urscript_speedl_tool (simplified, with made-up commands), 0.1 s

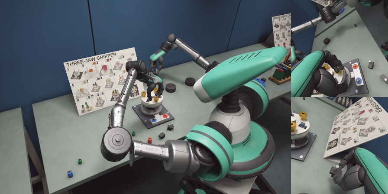R 83 714 1163, 5 98 -19, -96 0 -27, 4, tips 15 35 124, 15 62 125, 7 45 63, -10 43 56, -22 42 51. L 56 637 813, 0 100 0, -74 -1 -68, 32, tips 15 -23 124, 24 -70 125, 6 -70 125, -10 -40 66, -21 -39 59. Base. Camera 840, 1 62 78, 100 -2 0

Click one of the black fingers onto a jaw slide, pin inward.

right: speedl(in_tool([0.187, 0.102, -0.060, 0.02, 0.00, -0.18]), a=5)
right: rq_move(255)
right: set_thumb([0.000, 0.000, 0.000])
right: set_index([0.000, 0.000, 0.000])
right: set_middle([0.000, 0.000, 0.000])
right: set_ring([0.000, 0.000, 0.000])
right: set_little([0.000, 0.000, 0.000])
left: speedl(in_tool([0.000, 0.000, 0.000, 0.00, 0.00, 0.00]), a=5)
left: rq_move(169)
left: set_thumb([0.000, 0.000, 0.000])
left: set_index([0.000, 0.000, 0.000])
left: set_middle([0.000, 0.000, 0.000])
left: set_ring([0.000, 0.000, 0.000])
left: set_little([0.000, 0.000, 0.000])
set_base([0.000, 0.000, 0.00])
